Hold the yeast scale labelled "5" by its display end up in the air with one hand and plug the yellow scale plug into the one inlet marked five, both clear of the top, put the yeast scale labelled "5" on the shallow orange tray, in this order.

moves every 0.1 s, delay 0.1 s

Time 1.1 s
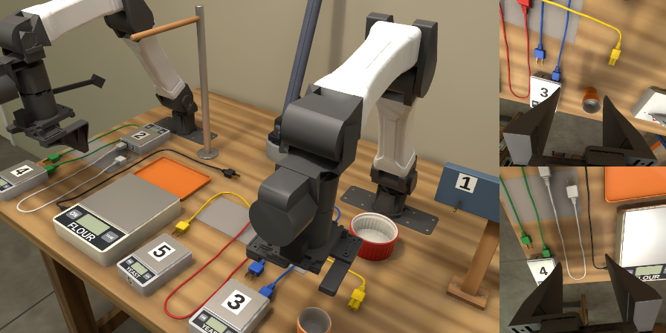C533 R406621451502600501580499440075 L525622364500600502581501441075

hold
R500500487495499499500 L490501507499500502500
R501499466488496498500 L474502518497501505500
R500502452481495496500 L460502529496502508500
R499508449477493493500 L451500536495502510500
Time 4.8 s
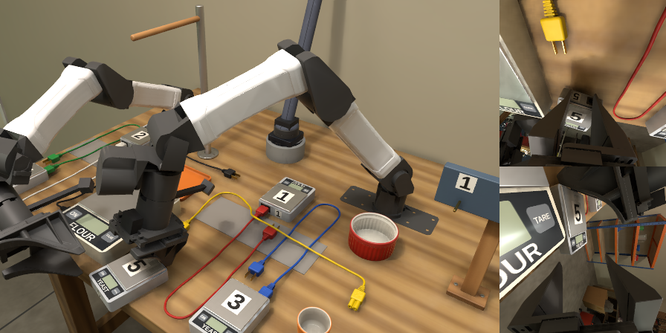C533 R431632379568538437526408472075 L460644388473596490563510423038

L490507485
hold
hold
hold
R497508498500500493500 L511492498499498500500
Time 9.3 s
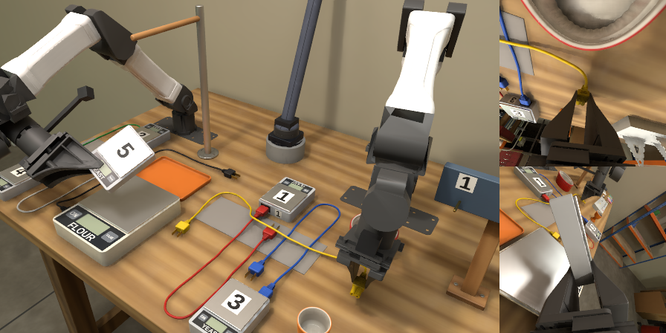C533 R435610421576542451493430429025 L545635375478595479580506441019

R532502538518505504500 L472453544517506505500
R534503536518505505500 L472465549521506505500
R537503536517505505500 L471471554523506505500
R539502535516504505500 L469473557523507505500
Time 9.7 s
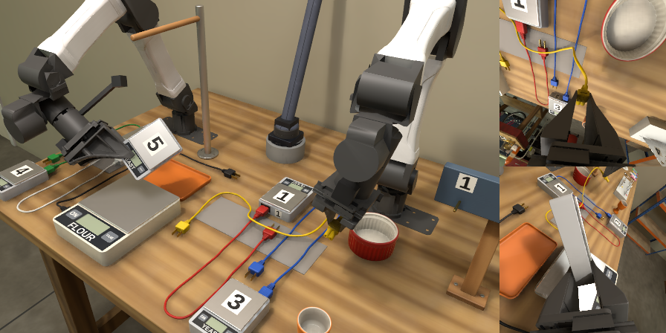C533 R447615436568561460494450414025 L535620393471595506574527438019

R534501529513504503500 L468474558523507505500
R527500521510504502500 L466475558523507506500
R517499511 L463476555523506507500
L462479552523507507500
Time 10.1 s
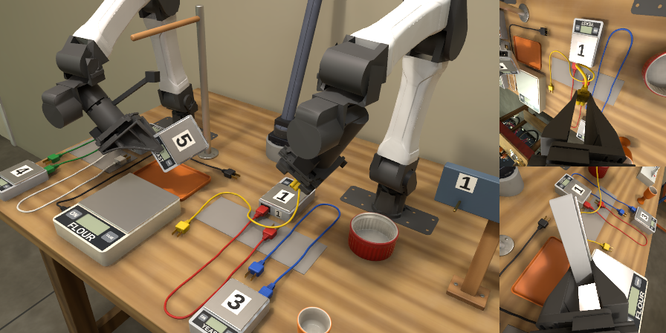C533 R457617445563570468493464407025 L522612415465587536565550443019

L459481552523507507500
L457484552522507507500
L454486552522507507500
L455490548521507506500
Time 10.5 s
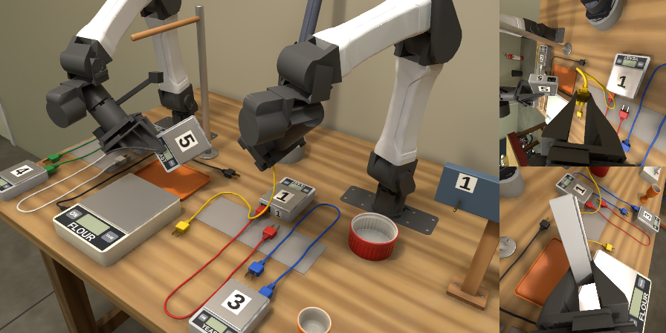C533 R457618445563570468493464407025 L506606435463568563555571455019

L459497538516505505500
L465502525511503503500
L478502513506502502500
L488500506
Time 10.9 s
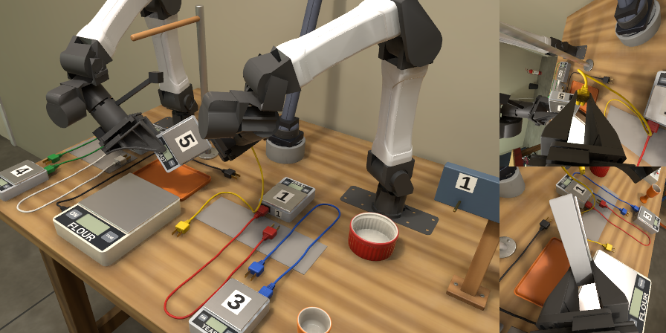C533 R457618445563570468493464407025 L494606446464556575550579464019

hold
hold
hold
L497502506500498504500
R503493500 L497507510498496506500
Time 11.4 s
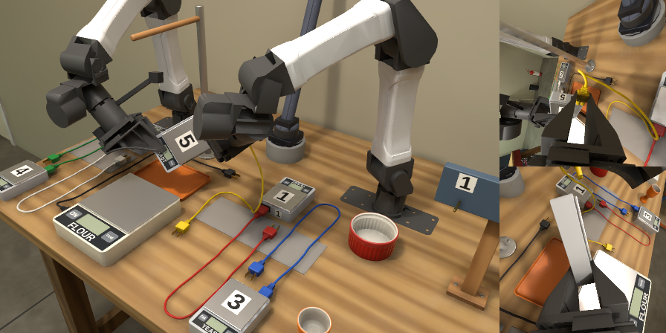C533 R457618445563570468493464407025 L493607447463556574549580465019

L497509512497496507500
L493508511497496508500
L490506508498496507500
L491505507498497505500
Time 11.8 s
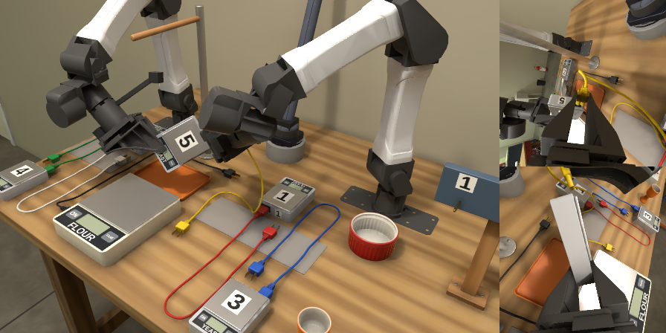C533 R457618445563570468493464407025 L490611451454554571544583465019

L495502504499498503500
hold
hold
L500499501
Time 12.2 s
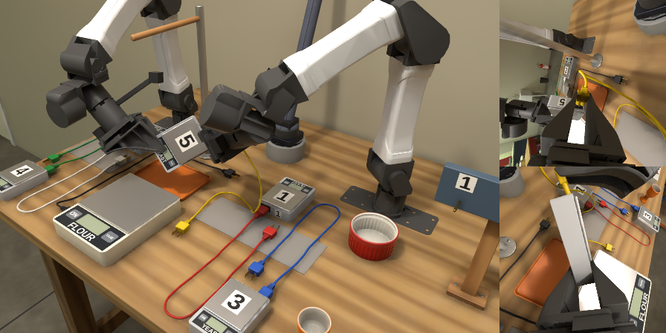C533 R457618445563570468493464407025 L489612451452553570543583466019

hold
L497500502498499503500
R504493500 L492501502497498505500
R505492501499500497500 L487504499497498505500
R507491501499500496500 L485506496498498503500
R509488501498500494500 L489511498498498500500
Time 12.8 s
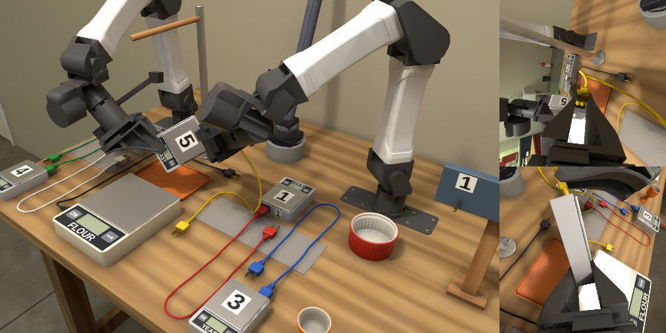C533 R457617445564570468493464407025 L485612451448553567539585464019

R510486500498501493500 L494512501498499498500
R510484500498501492500 L495507501499500499500
R510483499498501492500 L496504500500502499500
R511482499 L494502497501505498500
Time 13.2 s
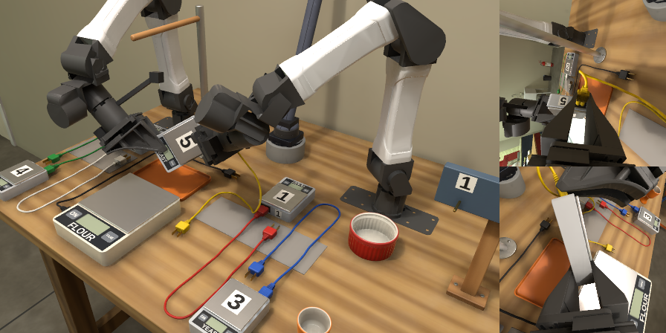C533 R458617445564570468493464407025 L484614451449553568540584464019

R511482499498501491500 L492501493501507499500
R513483501499501491500 L488499491500509501500
R515483502500500490500 L483498490498509503500
R517482504 L479498490495506507500
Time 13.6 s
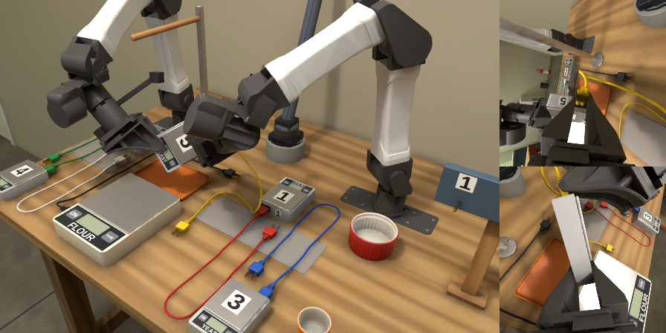C533 R458617445564570468493464407025 L484613450458553574540584463019

R519482505501499489500 L475498490493502512500
R519482506 L475496489495498515500
L476494487499496517500
L477494488501496517500
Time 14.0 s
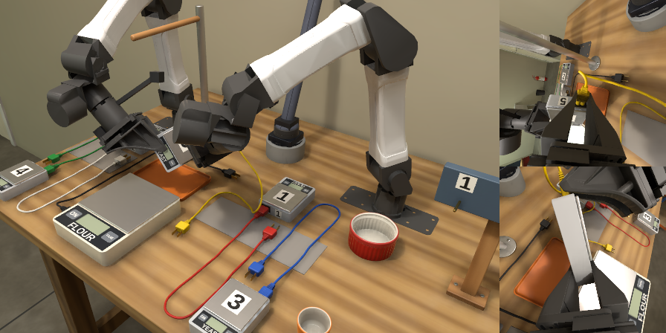C533 R458617445564570468494463407025 L484613450463552577541583463019

L478495488499496516500
R517484505502499490500 L480497491495498511500
R515486504501500491500 L483499494493501507500
R515486504 L484500494493501506500
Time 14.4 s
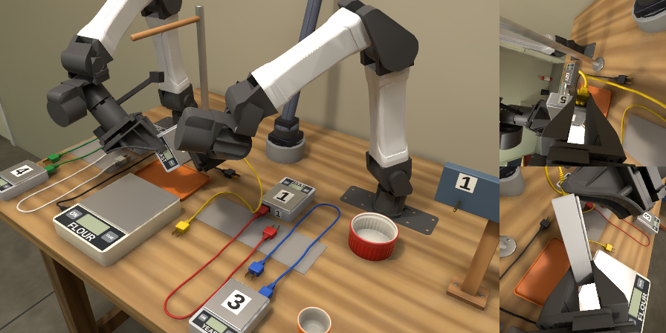C533 R457617445563570468494463407025 L484613450462548579540585467019

hold
hold
hold
R517485506501499490500 L478500491497498510500
R519484506502499489500 L472500488498498511500
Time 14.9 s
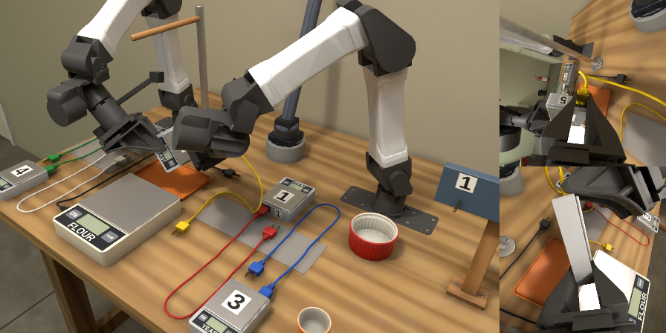C533 R457617445563570468493463407025 L484613450463550579541585466019

R521482507502499487500 L470500488494500513500
R525478508503498485500 L468500487489500515500
R530475510503498482500 L464496484488498520500
R536471512505498479500 L456493479489495525500
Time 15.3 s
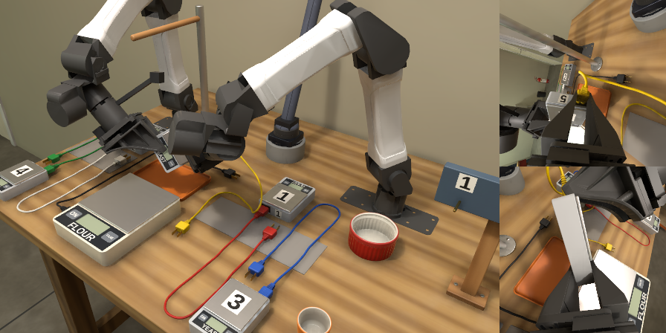C533 R457618445563571468494463407025 L483614450465550579541584465019

R543464515506497474500 L443489473487494532500
R550457518508496469500 L429486467484493538500
R555452520509496465500 L421482462482492544500
R559447521510496461500 L415478459480492548500
R560445521511496460500 L416475457478492552500
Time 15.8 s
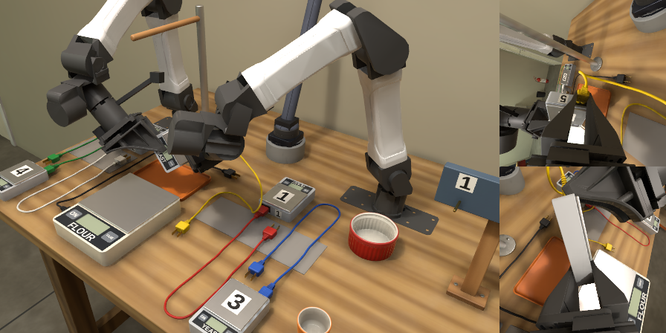C533 R458617446564570469494463407025 L482614449464549579541584466019

R561443522512496459500 L419474456477493554500
R562442523 L416476458476493553500
R562443524512496458500 L413478460475493550500
R561444524513496459500 L415476462477491545500
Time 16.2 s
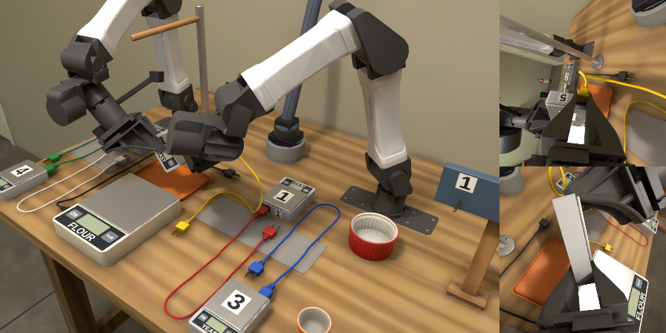C533 R458617445565569468494463407025 L481614448462549579537586464019

L414475463478490543500
L414475463478490544500
hold
hold
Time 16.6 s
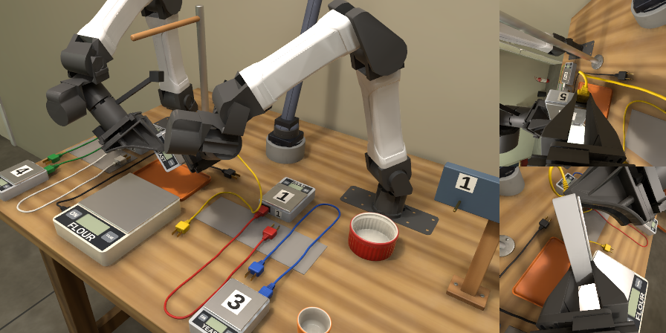C533 R458617445564569468494463407025 L481614449464550579541584465019

R545461517510498469500 L436483476485494536500
R529477511506500479500 L457489488491497526500
R516488506504501487500 L475494496495499516500
R504496501502502494500 L489498503499500507500
R496501498501503499500 L499499507502500501500
R490504497500504502500 L507500510504501497500
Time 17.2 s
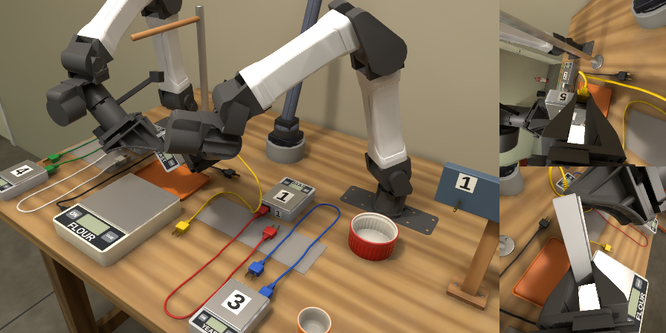C533 R457617445563570467494462408025 L482614450465550579542584466019

R491504497500504502500 L508499510504501497500
R492504496500503502500
L507497508503501497500
hold
